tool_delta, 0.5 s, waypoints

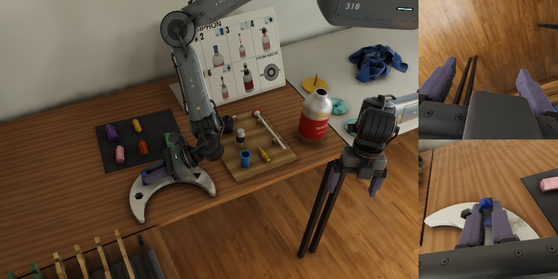R -181 946 750, -90 38 -20, -21 0 98, 17. L 373 841 626, -4 99 -11, -99 -3 11, 94. Base. Camera 1781, 0 72 69, 100 0 0

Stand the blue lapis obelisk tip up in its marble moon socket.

R489500501500499499491 L500499500 B500500500
